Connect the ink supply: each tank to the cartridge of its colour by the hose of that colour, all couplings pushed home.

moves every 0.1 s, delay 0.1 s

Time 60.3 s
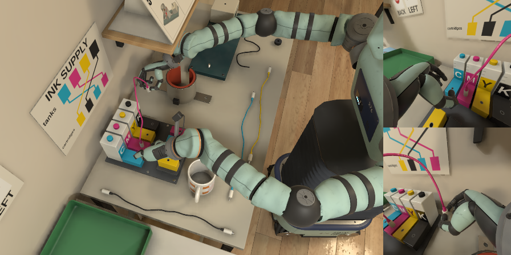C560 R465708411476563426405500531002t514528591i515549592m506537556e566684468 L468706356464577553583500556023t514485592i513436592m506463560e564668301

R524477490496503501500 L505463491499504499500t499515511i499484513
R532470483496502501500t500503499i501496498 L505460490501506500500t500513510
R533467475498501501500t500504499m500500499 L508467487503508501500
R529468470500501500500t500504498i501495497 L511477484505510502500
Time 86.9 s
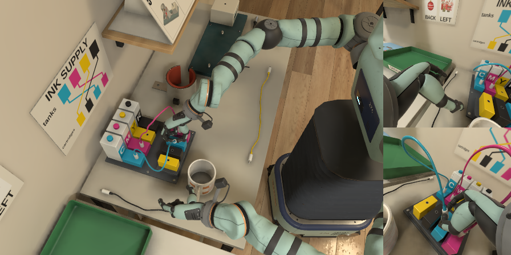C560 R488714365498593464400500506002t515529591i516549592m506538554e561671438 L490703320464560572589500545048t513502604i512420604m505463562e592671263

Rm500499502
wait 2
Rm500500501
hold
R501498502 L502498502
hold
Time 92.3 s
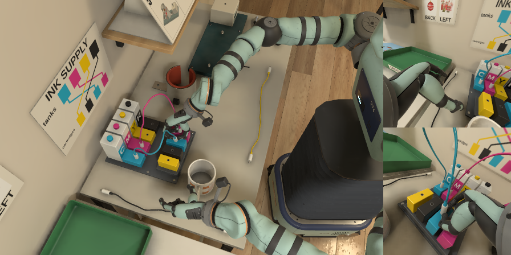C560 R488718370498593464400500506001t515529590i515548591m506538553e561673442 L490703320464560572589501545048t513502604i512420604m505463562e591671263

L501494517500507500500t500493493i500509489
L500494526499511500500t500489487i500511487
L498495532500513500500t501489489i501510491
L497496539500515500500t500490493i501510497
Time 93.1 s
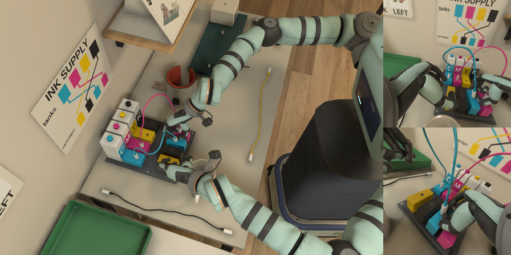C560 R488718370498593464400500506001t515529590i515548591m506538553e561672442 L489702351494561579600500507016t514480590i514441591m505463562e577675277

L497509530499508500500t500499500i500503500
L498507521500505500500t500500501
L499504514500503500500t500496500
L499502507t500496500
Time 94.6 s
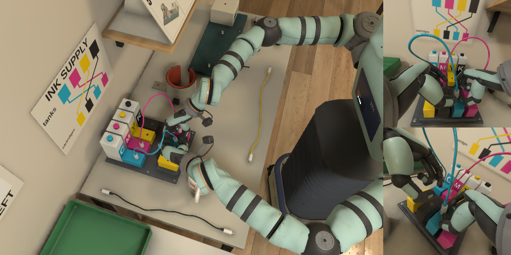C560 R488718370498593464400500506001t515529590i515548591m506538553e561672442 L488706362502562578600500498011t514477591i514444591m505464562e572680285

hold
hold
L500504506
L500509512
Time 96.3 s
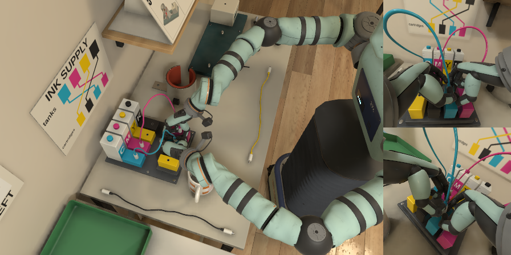C560 R488718370498593464400500506001t515529590i515548591m506538553e561672442 L487712368502562578600500498003t515473591i515451592m505464562e569681289

Lt500503500i501505500
Li501505500
Lt500499500i500502499
Lt500492497i501506495m500500498
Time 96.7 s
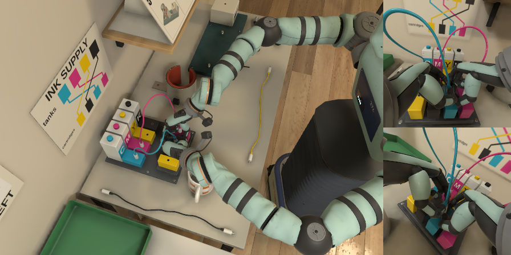C560 R488718370497593464400500506001t515529590i515548591m506538553e561672442 L487712368502562578600500498004t515476591i516455592m505464562e569681289

Lt501485493i502511491m500500497
Lt502482490i504515488
Lt502482490i504516488m500500497
Lt502482490i504517488m500500497
Lt502481489
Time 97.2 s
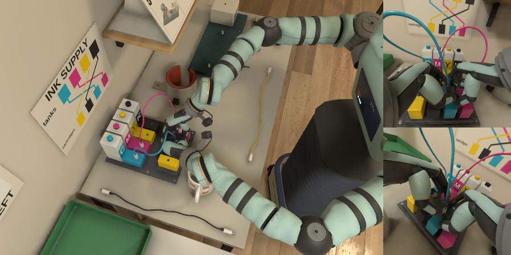C560 R488718370497593464400500506001t515529590i515548591m506538553e561672442 L487712368502562579600500498000t515472590i516456591m505464559e569681289

Li504518486m500500497
Lt502480488i504519486
hold
Li504519485m500500498
Lt503479487
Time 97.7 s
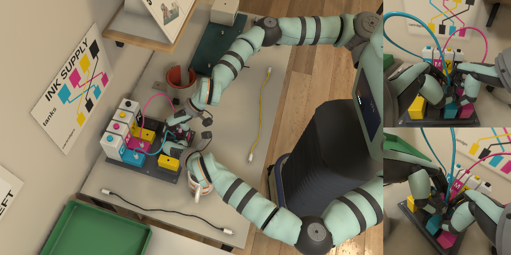C560 R488718370497593464400500506001t515529590i515548591m506538553e561672442 L487711368502562579600500498000t515472591i516456592m505463555e569681289

hold
Lm500499499
hold
R500503499t501510495i502491495
R499500500t500499500i500499500
R499498500i500501500
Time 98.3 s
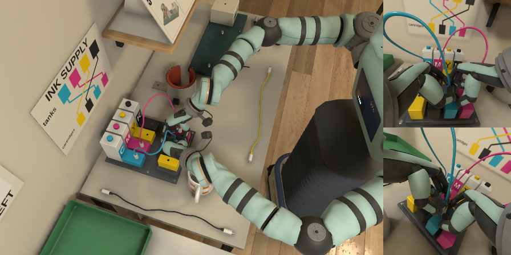C560 R488718370498593464400500506002t515528590i516547591m506538553e561672442 L487711368502562579600500498000t515472591i516456592m505463553e569681289

Rt499498500i499502500
R501495501t500498500i499504500
R503490502t500498500i499504500
R504482504t500495500i499507500m500499503
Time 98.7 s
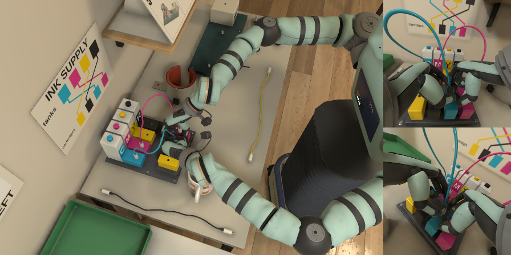C560 R488716370498593464400500506006t514526591i515550591m506538553e561671443 L487712368502562579600500498000t515472591i516456592m505463553e569681289

R504474507t500496500m500499506
R508468509m500498506
R514463510m500500505
R518466510498500500500i500501500m500500504
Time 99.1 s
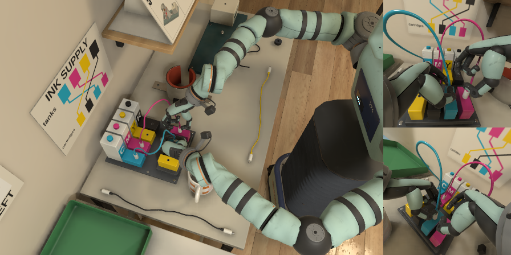C560 R492703374497593464400500507011t514522591i514556591m506536559e562664448 L487712368502562579600500498000t515472591i516456592m505463553e569681289

R520475509496501500500
R522482512493502500500e506490526
R525484518490502500500
R523492526488503500500
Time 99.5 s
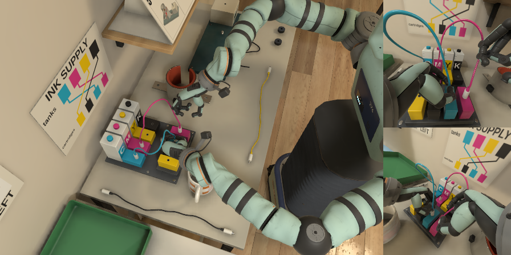C560 R501694379495589455400499509012t514522591i514557591m505536562e565658462 L487712368502562579600500498000t515472591i516456592m505463553e569681289

R515504533487503500500
R508511533488503501500
R504513528490502501500
R502511520493501500500
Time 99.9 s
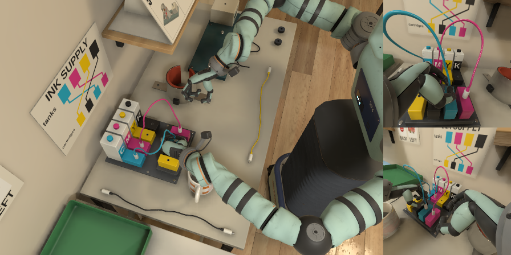C560 R505697392491579440401499514012t514522591i514557591m505536562e571664479 L487711368502562579600500498000t515472591i516456592m505463553e569681289

R501508514495501500500
R500505508
hold
hold
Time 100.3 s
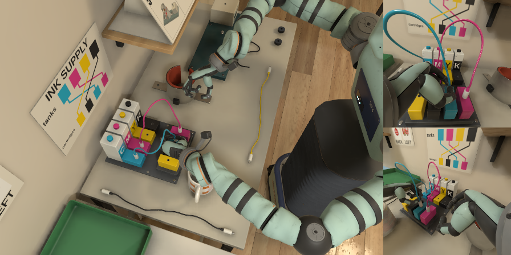C560 R505699396490577436401500515012t514522591i514557591m505536562e574667483 L487711368502562579600500498000t516472591i516456592m505463553e569681289

hold
hold
hold
R500499499
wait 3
L502501502
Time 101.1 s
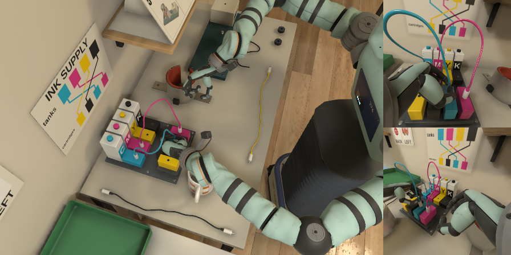C560 R505699396491577436401500515012t514522591i514557591m505536562e573667483 L487711368502562579600500498000t516472591i516456592m505463553e569681289

L503502504
L503502505
L503503505
hold
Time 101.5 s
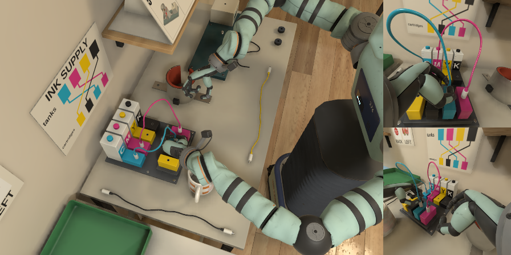C560 R505699396491577436401500515012t514522591i514557591m505536562e573667483 L487712370502562579600500498000t516472591i516456592m505463553e569681289

L502502503
hold
hold
hold
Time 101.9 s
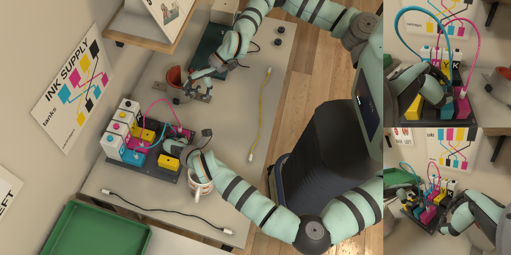C560 R505699396491577436401500515012t514522591i514557591m505536562e573667483 L488712370502562579600500498000t516472591i516456592m505463553e569681290

L502504500
L502506500
L502508501
L502507501
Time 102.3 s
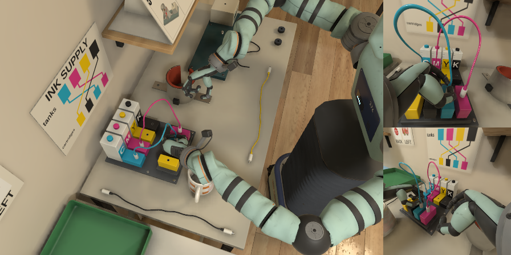C560 R505699396491577436401500515012t514522591i514557591m505536562e573667483 L488713370502562579600500498000t516472591i516456592m505463553e569681290

hold
R500500500
hold
L502506501
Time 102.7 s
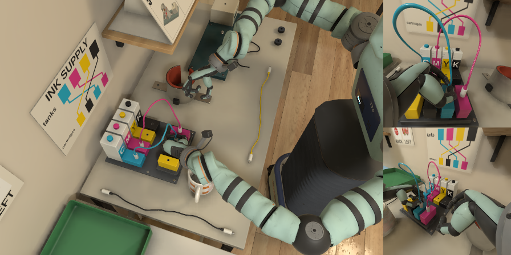C560 R505700396491577436401500515012t514522591i514557591m505536562e573667483 L488713370501562579600500498000t517472591i516457591m505463553e569682290

hold
hold
L502502500t501479487i504518486
L501499500t500486492i502509492m500500502
L501498500t498498498i499495499m500500505
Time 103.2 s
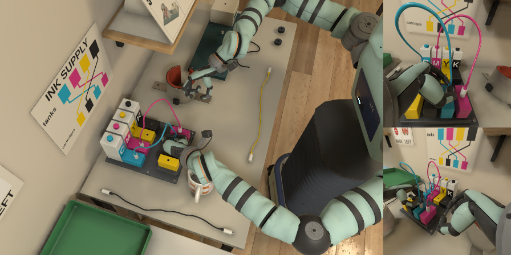C560 R505700396491577436401500515012t514522591i514557591m505536562e573667483 L487713370502562579600500498000t517472591i516457591m505463554e569682290

L502498499t498506500i498487500m500502506
L502494495t497508501i498486500m500501507
L501490490t498508502
L501485483t499503500i499496500
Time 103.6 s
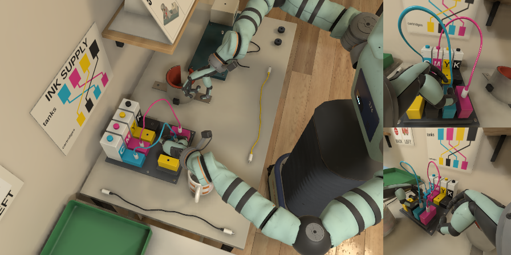C560 R505700396491577436401500515012t514522591i514557591m505536562e573667483 L487711368502562578600500498012t514478591i514443591m505464561e570681288

L501481477t500502499i500498500
L501475470t499507499i499493500
Rt500499500i500501500 L502471466t499513501i499488501
R503497500501500500500 L507477475496502500500t499515506i499484507
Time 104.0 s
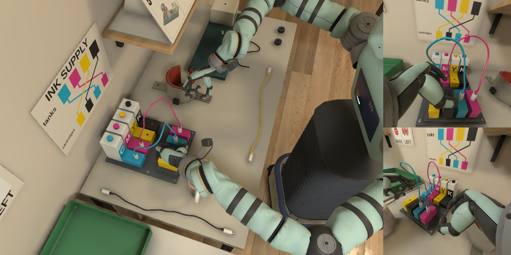C560 R505700396491577436401500515012t514522591i514557591m505536562e573667483 L487701355502562578600500498022t513485591i513436591m505464562e574677281

R505496501503501499500 L512486488491503501500t499515511i499485513
R508499504508501499500 L519490495487503501500t500511511i500491511
R511503506513501498500 L523491496485503501500
R512506508515501497500 L524492497483504501500i500498501e505477496
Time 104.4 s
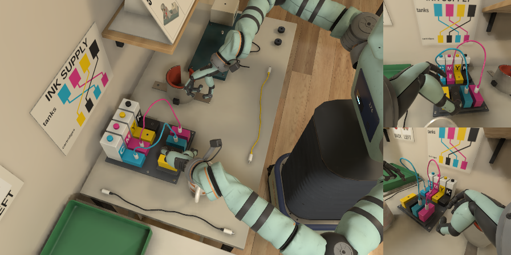C560 R508700397491584446401500516013t514521591i514558591m505536562e573664482 L495697351504575566600501494045t513501603i513421604m505464562e577670277

R512508510516502497500 L522494498483504501500t500499499i500501497
R513509512516502497500 L519495499483503501500t500494493i500507489
R514509513516502497500 L518496500483503501500t500489487i500511487
R515509515517502497500 L516496501483503501500t500490489i500510491
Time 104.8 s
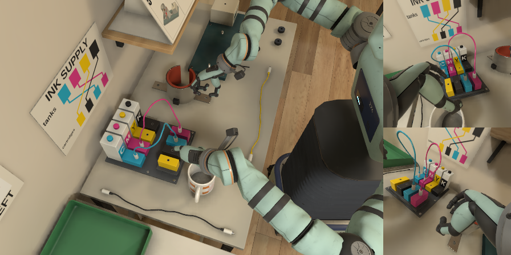C560 R513705403494594468402500519013t514521591i514558591m505536562e573659480 L503696349505590544599501488035t513494598i513429595m505464562e579661276

R515509516517502496500 L515497501483503502500t500491493i501510496
R515509517517502496500e499489494 L514498502483503502500t500491497i501510499
R516509518517502496500e499490494 L513499502483503502500t501494499i501505500
R517509518516502496500e499490493 L512500502484503502500i501504500
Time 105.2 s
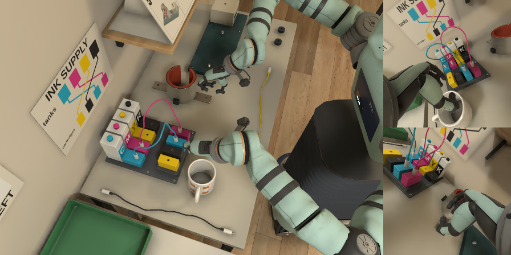C560 R520710412498600493402500522013t514521591i514558591m505536562e573654478 L509696349503598519599500484019t513484590i514440591m505464562e579655278

R517508517516502496500e498493493 L511501503484503503500i500502500
R515506515514502496500e498496495 L509502503486502502500
R512504513511502497500e498496494 L507501502489501502500t500498500
R510503509508501498500e499496496 L505500501492501502500t500499500i500502500
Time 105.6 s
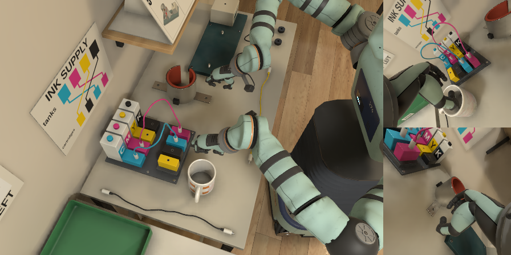C560 R526713420503599513403500525013t514521591i514558591m505536562e573651477 L512697349499600499598500481017t514482590i514442591m505464562e577652282

R507501506505500498500 L504500500495501501500t500496499i501505498m500500499
R504499503 Lt500499500i500501500m500500501
L502499501t500498500i500499500
R501499500 L501499501m500500501
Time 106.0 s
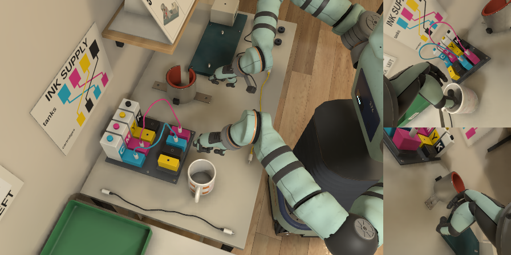C560 R528714421505598518403501525013t514521591i514558591m505536562e573650476 L513697349498600494598500480013t514480590i514444591m505464562e577651283

hold
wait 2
L502498500
L503498500
hold
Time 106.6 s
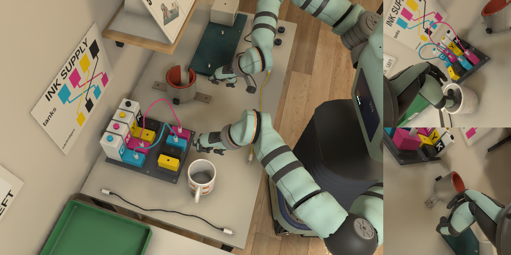C560 R528714421505598518403501525013t514521591i514558591m505536562e573650476 L513697349498600494598500480013t514479590i514443591m505464563e577651283

hold
L501498500
hold
B496498500
B485493500
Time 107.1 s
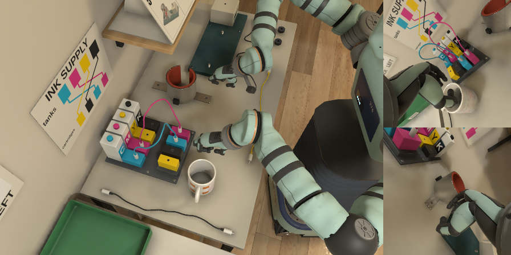C560 R528714421505598518403501525013t514521591i514558591m505536562e574650477 L514698349499600495598500480013t514479590i514443591m505464563e577651283

B471488500
B462484500
B460483500
B466486501
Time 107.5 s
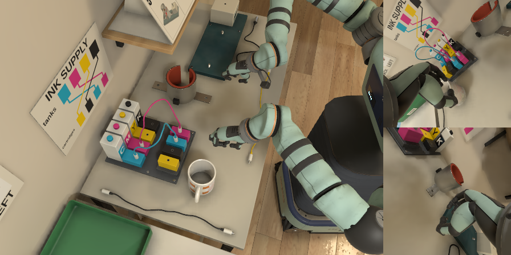C560 R545713428505598518403500525013t514521591i514558591m505536562e589650483 L531696356498600494598501480013t514479590i514443591m505464563e593651289

B480492500
hold
hold
hold
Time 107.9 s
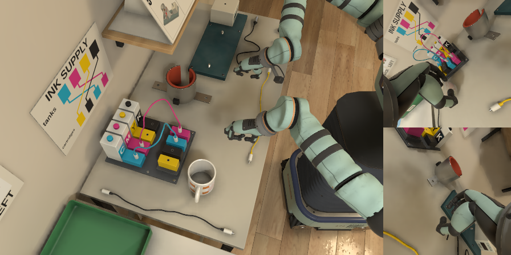C560 R548715430506598518403501525013t514521591i514558591m505536562e594651484 L534698358499600494598500480013t514479590i514443591m505464563e597652292

hold
hold
hold
hold
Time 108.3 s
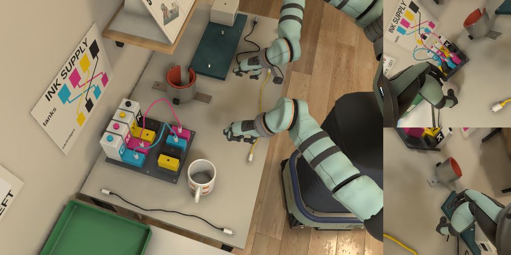C560 R549713430505598518403500525013t514521591i514558591m505536562e594650485 L535697358498600494598501480013t514479590i514443591m505464563e598651291

hold
hold
hold
R506497505501502500500 L504499501497499501500
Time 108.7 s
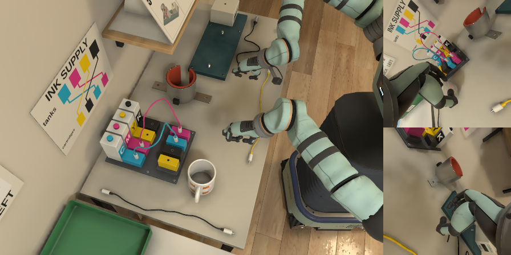C560 R549714430505598518403501525013t514521591i514558591m505536562e594650485 L534697358499600494598500480013t514479590i514443591m505464563e598651291

R509497509503504499500 L505502502495499501500
R512502513507504498500 L507507503492500502500
R515507515510503497500 L509513503488500502500
R518509517512502496500 L510517503486501502500
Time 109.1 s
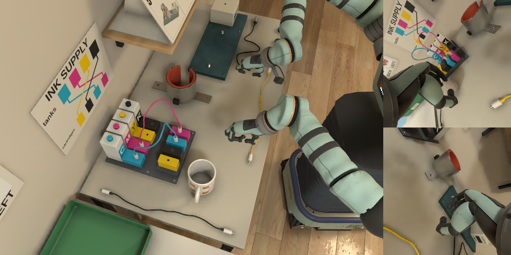C560 R554715436509596527405501530013t514521591i514558591m505536562e595648484 L537701358496598482598500481013t514479590i514443591m505464563e596650295

R519509518514502496500 L511518503485502503500
R519508517514502496500 L512517502484502504500
R519506516514502495500 L513516503484502503500
R520503515514501495500 L513516503485502503500
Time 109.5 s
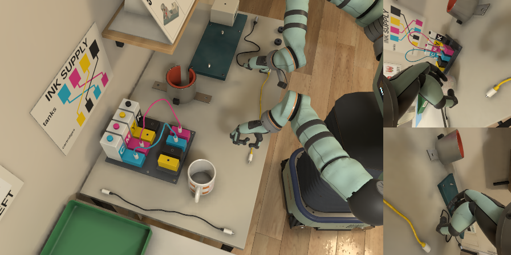C560 R562719444516588546405500533013t514521591i514558591m505536562e594645481 L542710358491591459597500478013t514479590i514443591m505464563e591651302

R521501515514501495500 L512515503485502504500
R521500515513500495500 L512515503485502504500
R522500514512500496500 L512514503486501503500
R520501513510499497500 L511513504488501503500
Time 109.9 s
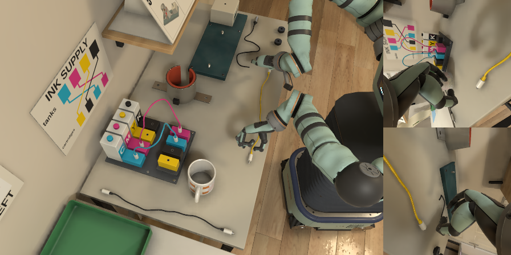C560 R571720451521576562405500533013t514521591i514558591m505536562e594641476 L546716359484579440597500475013t514479590i514443591m505464563e587651311

R517501510507498498500 L509511503490502503500
R513503507504498498500 L506510502493502502500
R508504504502498499500 L504508501496501501500
R504502501 L503504501
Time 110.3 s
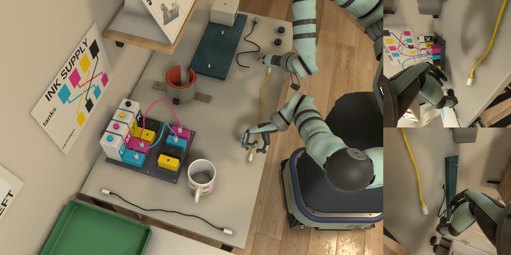C560 R577722455520571568404500529013t514521591i514558591m505536562e593640475 L549721360480571432596501473013t514479590i514443591m505464563e585653318

hold
hold
hold
R501508500500499500500e495513503 L501508499
R502517501 L501517499500501499500
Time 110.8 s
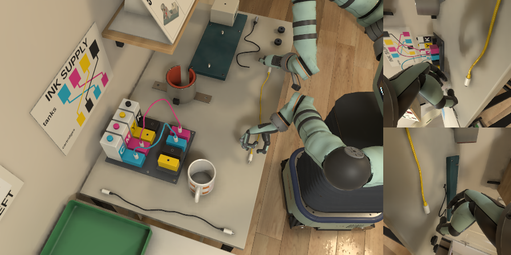C560 R577722455520571568404500529013t514521591i514558591m505536562e593642475 L549722360480571432596501473013t514479590i514443591m505464563e585654318

R502520501500498500500 L501519500
R502518501 L502517500500501500500
R502515500 L503515500
R501511500 L502511500
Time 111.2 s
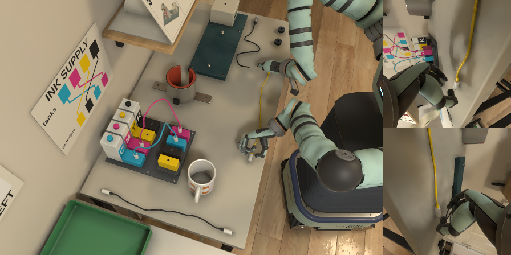C560 R577731456519570568404500527013t514521591i514558591m505536562e589649474 L549731360480571432596499471013t514479590i514443591m505464563e583660319

R501507500 L501508499
R501505499 L501505499
hold
hold
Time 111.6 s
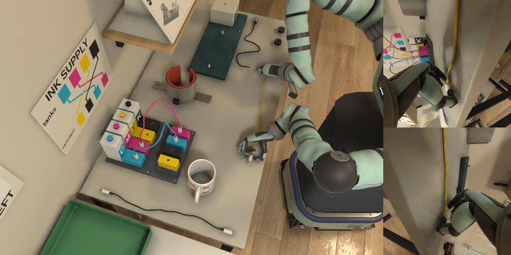C560 R577735456519571568404500527013t513521590i514558591m505536562e589651473 L549734360480571432596500471013t514478590i514443591m505464563e583662320

L501500500i500500501
R501500500t501502501i500498501 Lt501498501i500502501
R501501500t501505501i500496501 L501501500t501495501i500504501
Li500505500
R501501501500500499500i501495500 Lt501496500i501505500
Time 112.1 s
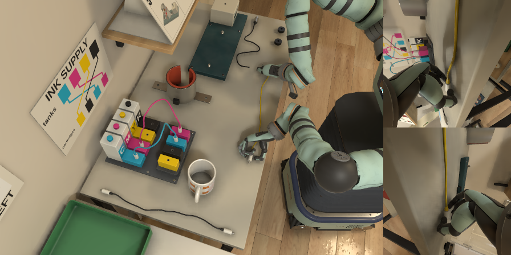C560 R577734456519571568404499527011t513524591i514557592m505536562e589651473 L549734360479571432596500471010t514476591i514444592m505464563e583662320

Ri501495500 Li501505500
Ri501495500 Li501505500
Rt501496500i501495500 Lt501499500i501505500
Ri501495500 Lt501498500i501505500
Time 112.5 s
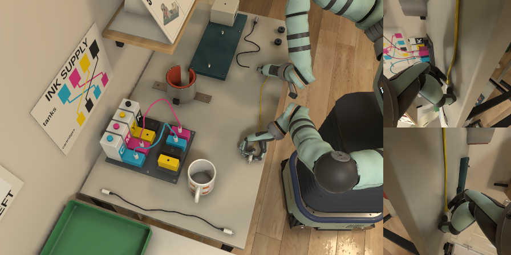C560 R577734456519571568404500527007t513526591i515554592m506536562e589651473 L549734360479571432596500471005t514473591i515447592m505464563e583662320

Ri501495500 L502501499i501505500
Ri501495500 Lt501498500i501505500
Ri501495500 Lt500497500i500503500
Ri501495500 Lt501495497i501506497m500500499
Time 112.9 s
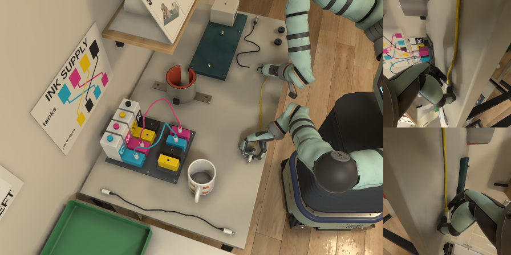C560 R577734456519571568404500527009t514523590i515552592m506536562e589651473 L549734360479571432596500471003t514472591i515450592m505464563e583662320

Ri501495500 Lt502488492i503513492m500500497
Lt503483489i504518488
Ri501495500 Li504517489m500500497
Lt503482490i504518489m500500497
